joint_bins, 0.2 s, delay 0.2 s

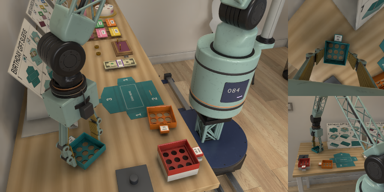R joints 64 44 103 0 33 -105, 377 -698 777, 0 0 -100, -67 74 0, 95. Torso joints 22. Camera 903 -633 1387, -76 19 -62, 24 97 1

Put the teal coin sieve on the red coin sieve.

125 121 132 128 130 157 125 128
